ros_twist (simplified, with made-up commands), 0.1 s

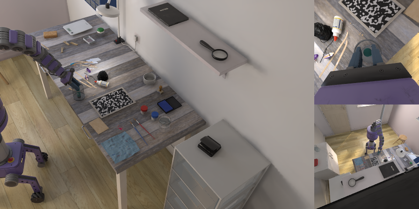R 619 182 105, 60 -11 -80, -17 -99 0, 30. Base. Camera 812 -1353 1538, 16 66 -73, 98 -17 6

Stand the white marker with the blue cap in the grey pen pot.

twist: {linear: {x: -0.019, y: 0.038, z: 0.152}, angular: {x: -0.06, y: -0.06, z: 0.08}}
gripper: {position: 0.030}
cmd_vel: {linear: {x: 0.000, y: 0.000}, angular: {z: 0.00}}
